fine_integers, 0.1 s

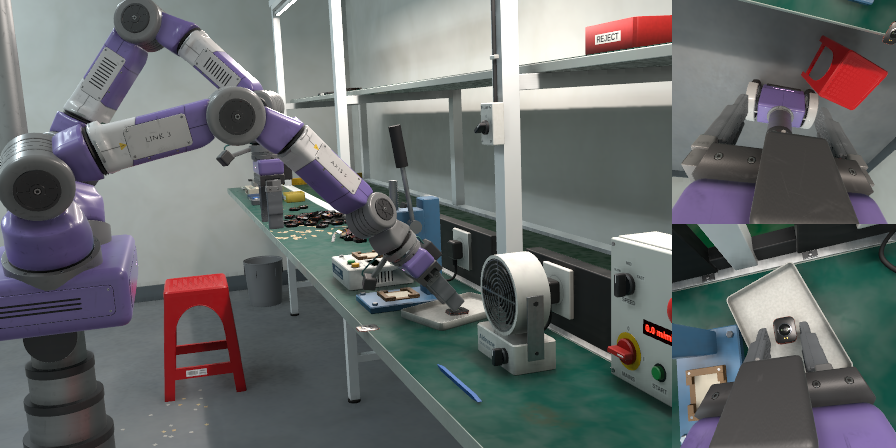R 719 -161 34, 64 0 -77, 0 -100 -1, 42. L 427 47 184, 0 0 -100, 0 -100 0, 94. Camera 225 -1368 397, 23 96 -16, 97 -24 -6
71892,-16146,3364,-29475,64,-10750,4236,42709,4734,18431,-31415,7,3,9400

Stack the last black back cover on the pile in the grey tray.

69342,-16198,4963,-29456,54,-10767,4236,42694,4741,18442,-31416,6,-3,9400
